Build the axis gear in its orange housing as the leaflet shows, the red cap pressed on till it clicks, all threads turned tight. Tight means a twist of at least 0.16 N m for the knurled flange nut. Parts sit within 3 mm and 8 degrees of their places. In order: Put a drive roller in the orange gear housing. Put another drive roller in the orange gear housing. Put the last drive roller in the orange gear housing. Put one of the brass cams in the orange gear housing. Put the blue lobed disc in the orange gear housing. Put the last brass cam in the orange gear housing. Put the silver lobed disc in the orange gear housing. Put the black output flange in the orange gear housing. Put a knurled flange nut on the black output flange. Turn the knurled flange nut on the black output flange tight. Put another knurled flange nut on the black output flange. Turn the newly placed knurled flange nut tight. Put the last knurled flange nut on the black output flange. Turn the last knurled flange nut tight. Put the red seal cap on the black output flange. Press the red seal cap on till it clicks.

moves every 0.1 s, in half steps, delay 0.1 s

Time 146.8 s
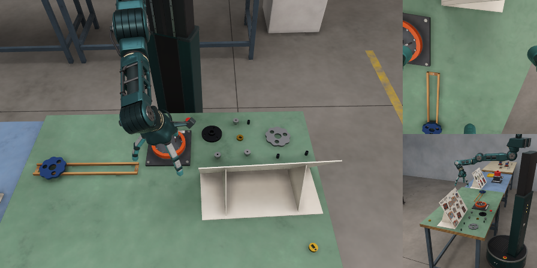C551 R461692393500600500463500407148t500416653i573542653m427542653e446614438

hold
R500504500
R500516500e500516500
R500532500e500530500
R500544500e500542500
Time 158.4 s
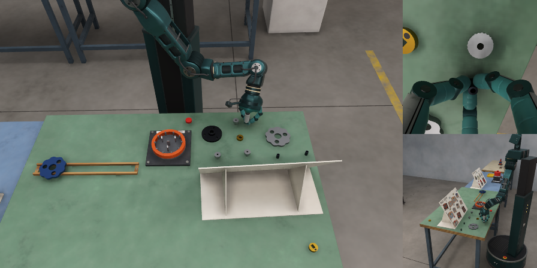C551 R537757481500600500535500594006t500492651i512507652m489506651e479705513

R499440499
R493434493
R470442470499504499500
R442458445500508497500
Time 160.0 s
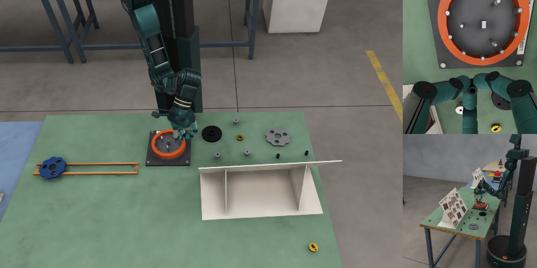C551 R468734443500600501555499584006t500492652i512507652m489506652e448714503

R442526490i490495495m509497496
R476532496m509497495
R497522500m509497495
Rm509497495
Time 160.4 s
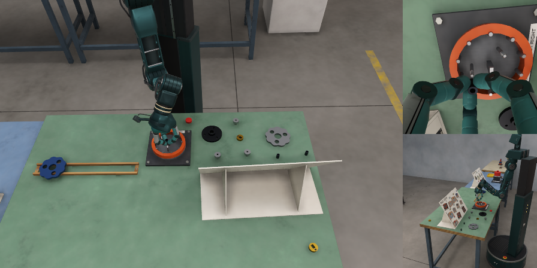C551 R454739441500600500558499582006t500492652i512507652m489506652e442716507

Ri490495495m509497496
R500500500i490495494m509497496
Ri490495494m509497496
R499506499500502500500i490495495m509497496
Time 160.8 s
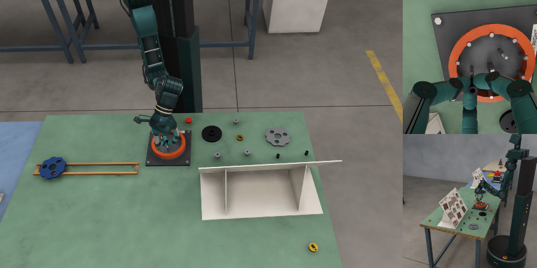C551 R454740441500600500558500582006t500492652i512507652m489506652e442716507

R497510500i490495495m509497496
R499512501i490496495m509497495
R500512500i490495495m509497496
R500514500i490495495m509497496
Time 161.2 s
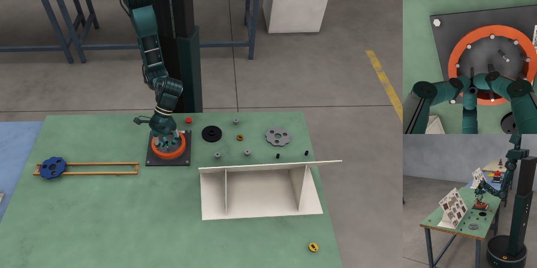C551 R454741441500600500558500581006t500492652i512507652m489506652e442716508

R500518500i490495495m509498496
R500520500i490495495m509497496
R500518500i490496495m509498496
R500512500i490496495m509498496
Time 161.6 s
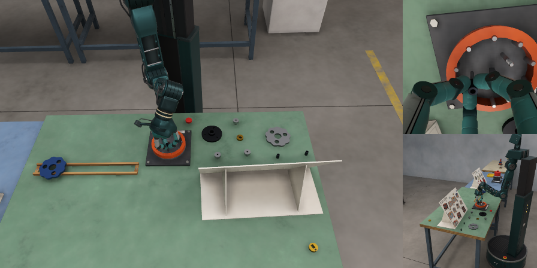C551 R453745441500600500558500581006t500492652i512507652m489506652e441716510

Rt500503498i490496495m510497495
Ri490496495m510497495
Ri490496495m510498495
Rt500502499i492497496m507498496
Rt500501500i497499499m503499499
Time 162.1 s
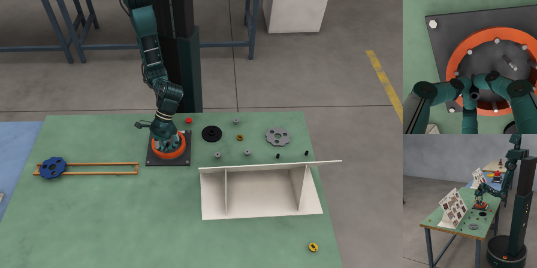C551 R453747441500600500558500581005t500493651i512507652m489506651e441717510

Rt500499500i501500500m499500500
Rt500499500i501501500m499501500
Rt500498500i502501500m498501500
R501500501t500497500i502501500m498501500
Rt500496500i504502500m496502500
Rm498501500
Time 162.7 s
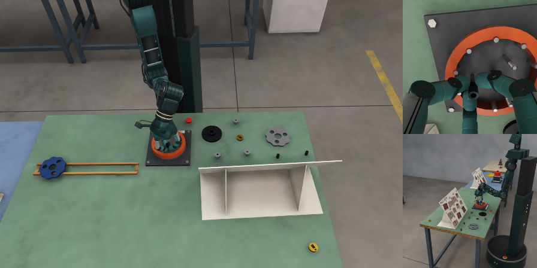C551 R454747441500600500558500581011t500490651i515508652m487508652e441717510

Rt500494500i501501500
Ri499499500
Rt500495501
hold
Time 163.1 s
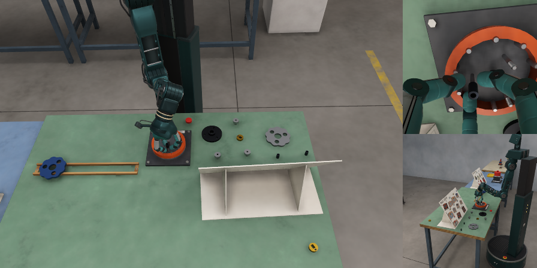C551 R454747441500600500558500581018t500485651i517510652m485509652e441717510

Rm499500501
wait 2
R501490504
R501482507
R501488504
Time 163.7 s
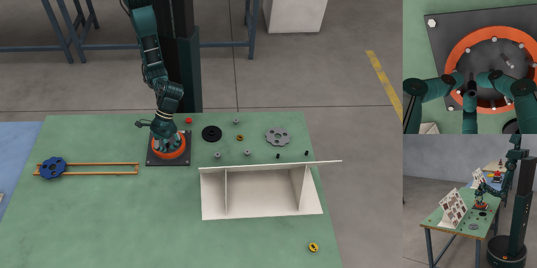C551 R454745441500600500558500581019t500482652i515509652m484509653e441717510

hold
hold
Rt500505500i497498500m505497499
hold
Ri496498500m505497500
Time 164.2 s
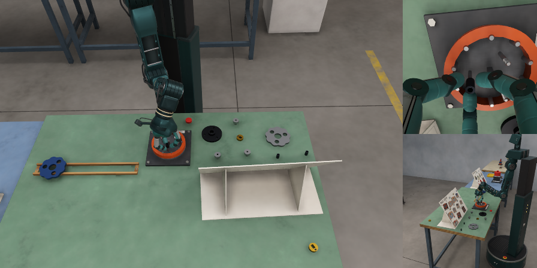C551 R454744442500600500558500581016t500484652i514508652m486508652e441717510

Rt500505500i496498500m504498500
Ri496498500m504498500
Rt500505500i496498500m504497500
Rt500505500i496498500m504498500
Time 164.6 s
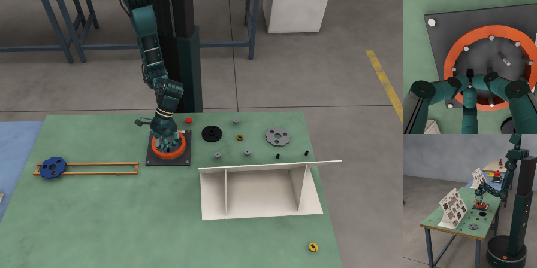C551 R454744442500600500558500581005t500490653i510506652m491505652e441717510

Rt500499500i496498500m501500500
Rt500502499i498499499m503498498
R501500501t500506497i494497496m507496496
Rt500508496i492496495m509495495
Rt500507497i494497496m507496496
hold
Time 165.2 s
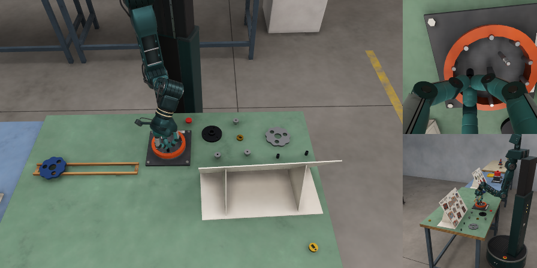C551 R454744442500600500558500581001t500491653i508505652m492504652e441717510

Rt500506497
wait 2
Rt500503498i497498498m503498498
Rt500499500i499500500m500500501
Ri501500500m499500500
Rt500498500i502501500m499501500
Rt500498500i502501500m498501499
Rt500497500i503502500m497502500
Rt500493500i506504500m493504500
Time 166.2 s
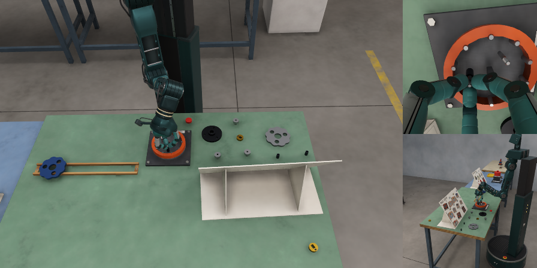C551 R454744442500600500558500581006t500488653i510506652m491505652e441717510

Ri505503500
hold
hold
hold
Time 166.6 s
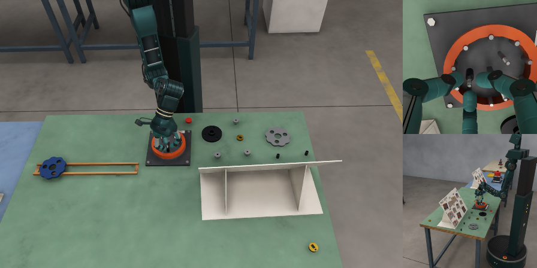C551 R454744442500600500558500581019t500482653i515509652m484509653e441717510

hold
R500474500t500495500i505503501m496502500
R500450500t500494500i506503501m494503500
R500446500i505503500
R500458500
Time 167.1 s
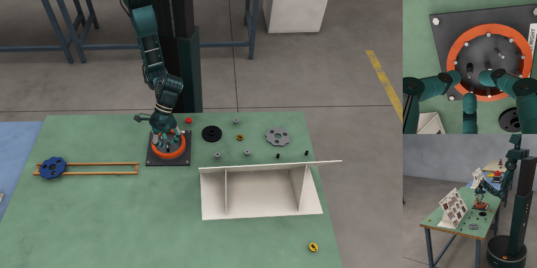C551 R454737442500600500558500581029t500477653i520511653m481511653e442716508

R499476499
hold
hold
hold
B497500504
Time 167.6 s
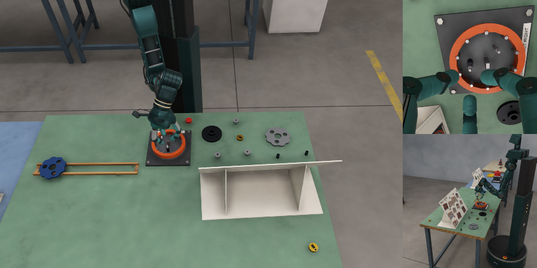C551 R454733442500600500558500581032t500476653i521512652m479512653e443715504

B487500516
B473499532
R504496507 B460498548
B450497559
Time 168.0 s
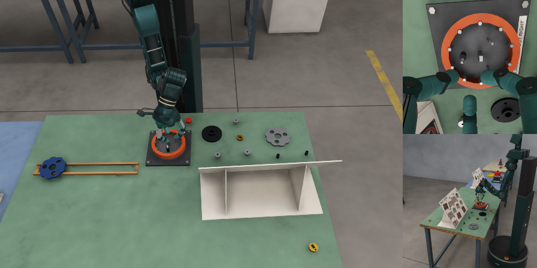C551 R460734446500600501554499584032t500476653i521512652m478512653e447715510

R506496508 B444497565
B442497567
B445497566
B451497559
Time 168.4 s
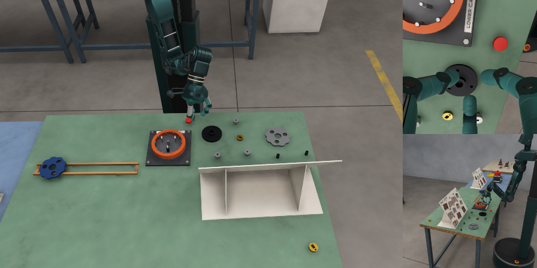C551 R485733475500600500538500593032t500476653i521512652m478512653e460715533

B461498546
B473499530
R497502494 B488499514
R496502490 B500500507
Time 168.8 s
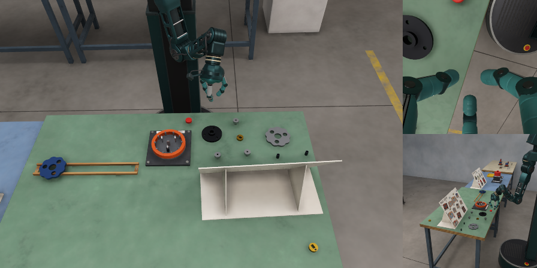C551 R500733500500600499524501597032t500476653i521512652m478512653e466715553

B507500513
R500502494 B512500527
B517500539
R503500503 B521501550
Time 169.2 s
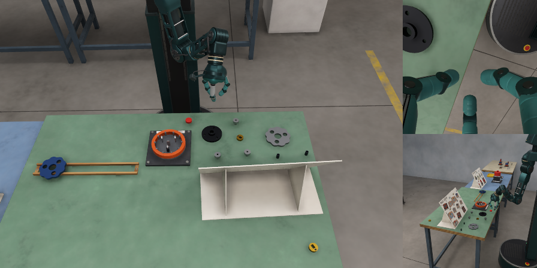C551 R503733498500600500519500598032t500476653i521512652m478512653e468715551

B525501559
R501502499 B528501566
B531502571
B533502578
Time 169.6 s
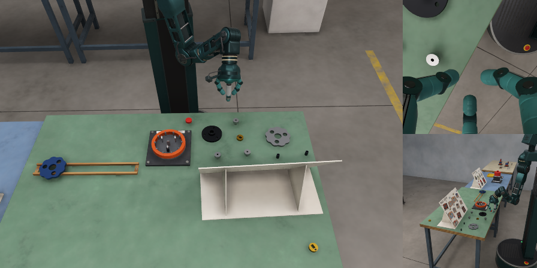C551 R518733498500600500503500600032t500476653i521512652m478512653e474715544

B534502579
B534502580
B533503578
B532502575
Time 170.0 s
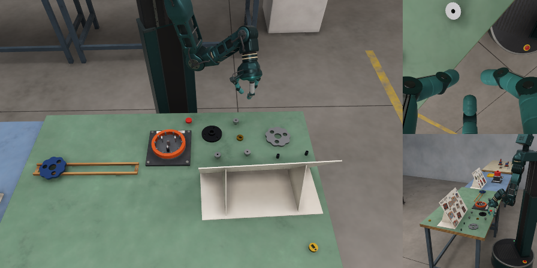C551 R539733501500600500480500598032t500476653i521512652m478512653e486715536

B530502569
B527502563
B524502555
B519501544
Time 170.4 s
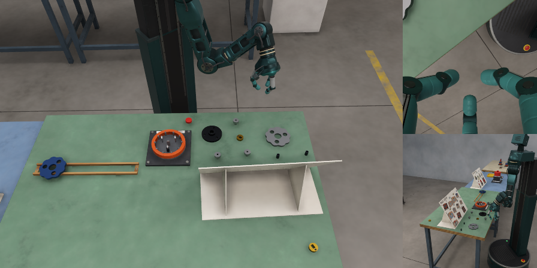C551 R556733509500600500459500591032t500476653i521512652m478512653e497715531

B514501532
B510501521
R497498500 B505501510
hold
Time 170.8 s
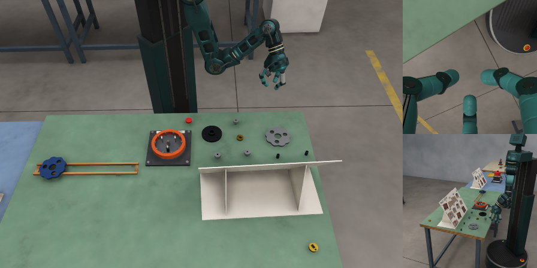C551 R565733514500600500450500587032t500476653i521512652m478512653e503715530

hold
hold
hold
hold
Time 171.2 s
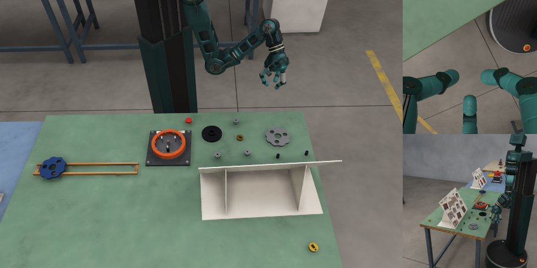C551 R565733514500600500450500586032t500476653i521512652m478512653e503715530

R508502477
R515504453
R525506424
R532510402
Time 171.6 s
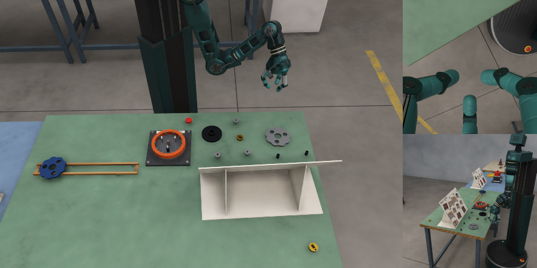C551 R566734509500600500450500586032t500476653i521512652m478512653e505715528

R536510390
R538510385
R538510385499502499500
R538510385
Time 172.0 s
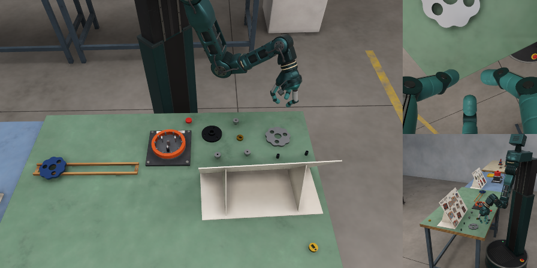C551 R574736486499600501450499586032t500476653i521512652m478512653e512712520

R538510385
R538510385
R538510385
R538510388
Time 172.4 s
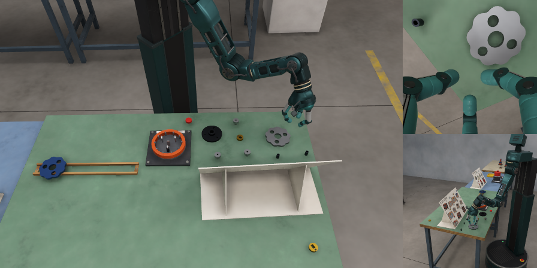C551 R582738462499600501451499587032t500476653i521512652m478512653e521705507

R532520405
R525530426
R514534458
R507530484
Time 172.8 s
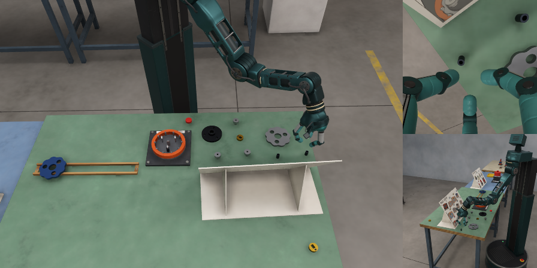C551 R589743441499600501451499587032t500476653i521512652m478512653e529695495

R501518499
hold
R500502500
hold
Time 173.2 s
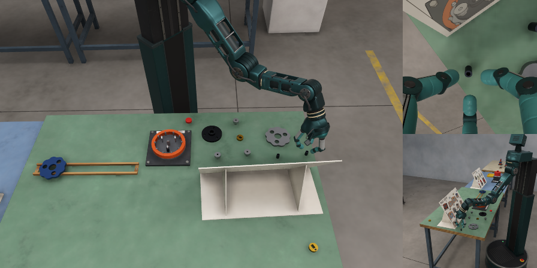C551 R590747439500600500450500587032t500476653i521512652m478512653e529695494

hold
R503514500500502500500
R503528500
R503534500
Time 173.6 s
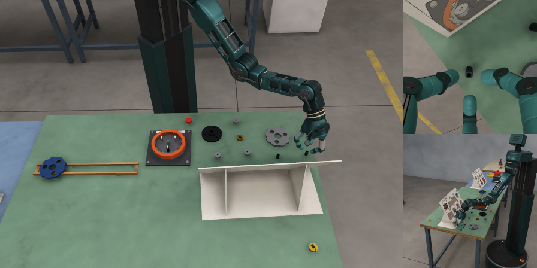C551 R590748439500600500451500587032t500476653i521512652m478512653e529695494

R503532500
R501528499
R500522500
R500512500
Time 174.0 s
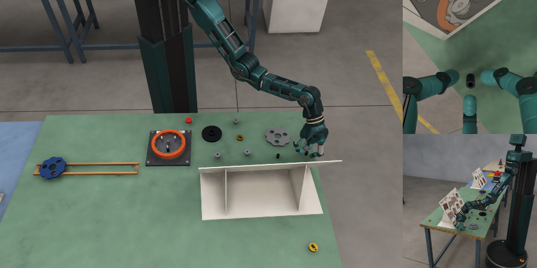C551 R591755439500600500451500587032t500476653i521512652m478512653e530694494

hold
R500500500
hold
Rt500504500i498499500m503498500
Rt500506500i496498500m505497500
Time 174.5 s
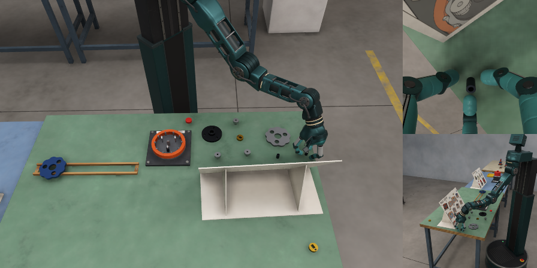C551 R591757438500600500451500587032t500476653i521512652m478512653e530694494

Rt500506500
Rt500506500i496498500m505497500
Rt500506500i496498500m505497500
Rt500506500i496498500m505497500
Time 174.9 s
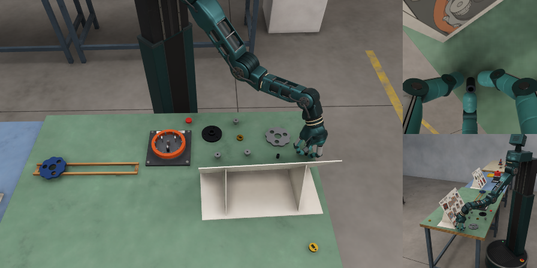C551 R591757438500600500451500587020t500483653i517510652m484509653e530694494

Rt500506500i496497500m505497500
Rt500506500i496497500m505497500
Rt500506499i496497500m505497499
Rt500502499i498499500m503498499
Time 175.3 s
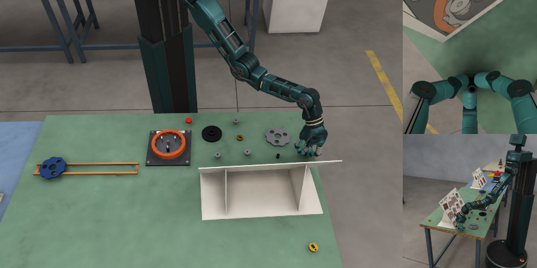C551 R591757438500600500451500587009t500490653i513508653m489506653e530694494

Rt500504497i495497497m505497497
Rt500507496i491495494m509495494
Rt500509496i489494494m511494494
Rt500508496
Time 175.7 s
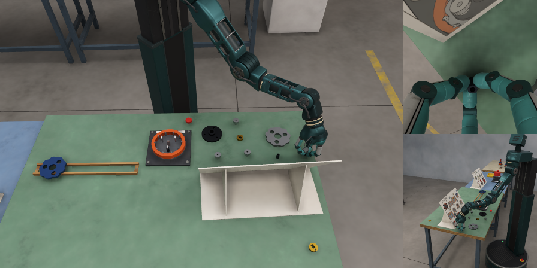C551 R591757438500600500451500587006t500491652i512507652m490506652e530694494

Rm509495495
hold
hold
R500476500
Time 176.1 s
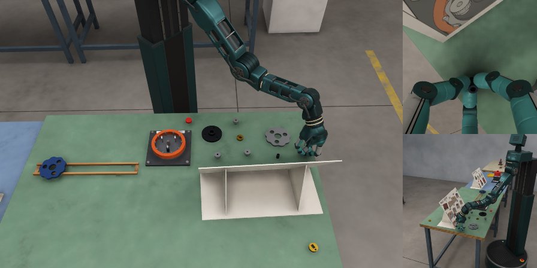C551 R591757439500600500451500587006t500492652i513507653m490506652e530694494

R500452500
R496436499
R483434497500504500500
R441446486500516500500
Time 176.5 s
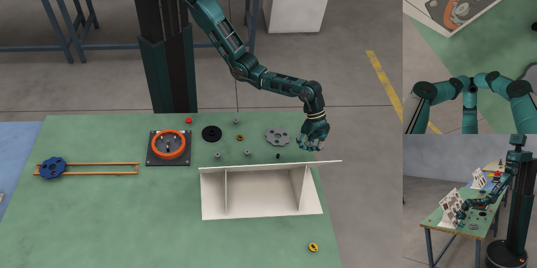C551 R590746438500600500452500587006t500492652i512507653m490506652e530694494

R395464475501526501500
R364480469501534501500
R351490468501538501500
R346494471501538501500
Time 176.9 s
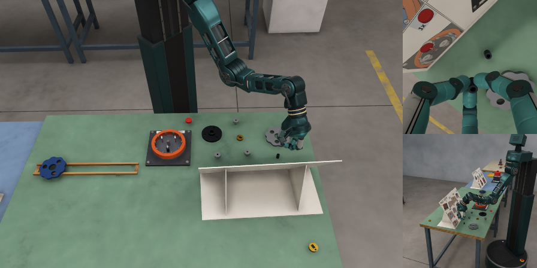C551 R567739433500600500470500596006t500492652i512507653m490506652e520701495

R346494474501538501500
R346494482501540501500
R342494492500544503500t500506497i489494494m510496495
R340494505500544503500m510496495
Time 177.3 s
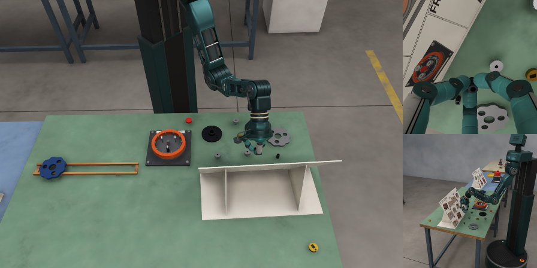C551 R534737428501600500500500600006t500492652i512507653m490506652e504708496

R342494518500546503500m510496495
R343492533501546501500m510496495
R345492546501548501500m510496495
R347492557500548503500m510496495
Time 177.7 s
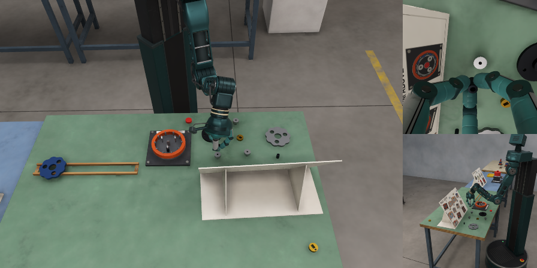C551 R504736432501600500529500596006t500491652i512507652m490505652e492713502

R356494566500548503500m510496495
R372494567501544501500m510496495
R390494560503538503500m510497495
R420496544501528504500m510497495
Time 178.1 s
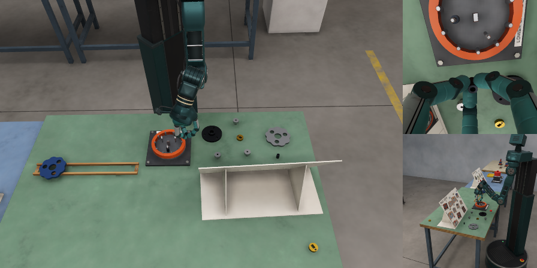C551 R470734447501600499562500578006t500491652i512507652m490505652e483716512

R448498530500520503500m510497495
R472500514501510501500m510497495
Rm510497495
Rm510497495
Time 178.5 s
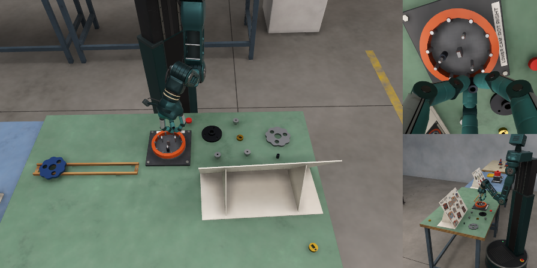C551 R460733452501600500571500570006t500491652i512507652m490506652e481716516

Rm510497495
R500502500m510497495
R501514501m510497495
R503526500m510497495
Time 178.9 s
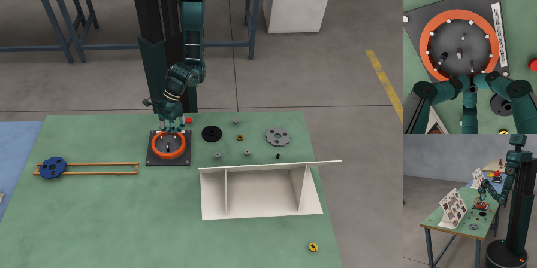C551 R460734452500600500571500570006t500491652i512507652m490506652e481716516

R503530500m510497495
R501524501t501506497i489494493m510497495
R500514500t501506497m510497495
Rt501506497m510497495
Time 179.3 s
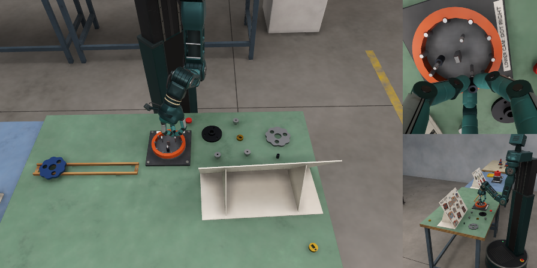C551 R461739452500600500571500570006t500491652i512507652m490506652e481717519

R500500500t501506497m510497495
Rt501506497m510497495
R500500500t501506497m510497495
R499504501t501506497m510497495
R499508501t501506497m510497495
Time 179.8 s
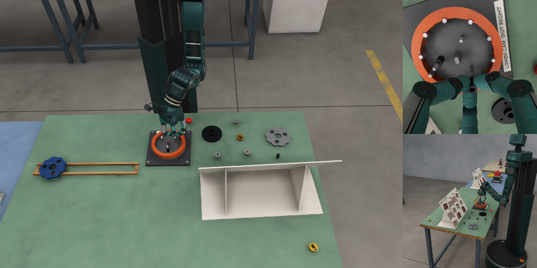C551 R461740452500600500571500570006t500491652i512507652m490506652e481717520

R499510501t501506497i489494494m510497495
R500512500t501506497m510497495
R500514500t501506497m510497495
R500518500t501506497m510497495
